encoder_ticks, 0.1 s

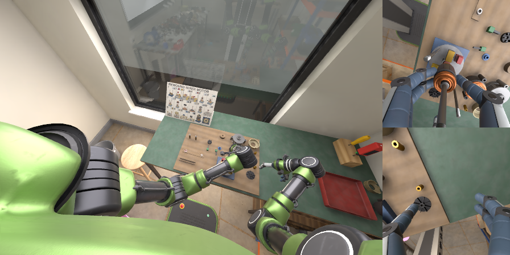R joints 33 6 98 39 -111 85, 454 -387 109, -1 -3 -100, -26 -96 3, 108, tips 0 -63 145, 12 62 146, -12 62 146. L joints -51 14 95 -35 -91 -120, 436 -127 160, -2 0 -100, 97 26 -2, 33, tips 0 25 144, 12 -25 146, -12 -25 146. Torso joints 767. Base. Camera 103 19 912, 54 17 -82, 29 -96 0
2418,2120,3158,2497,781,3015,108,0,-63,145,12,62,146,-12,62,146,1462,2211,3134,1646,1007,678,33,0,25,144,12,-25,146,-12,-25,146,767,0,0,2048

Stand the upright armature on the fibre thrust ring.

2418,2120,3158,2497,781,3015,108,0,-63,146,12,62,147,-12,62,147,1461,2214,3124,1644,1008,679,18,0,5,137,12,-7,140,-12,-8,140,767,0,0,2048
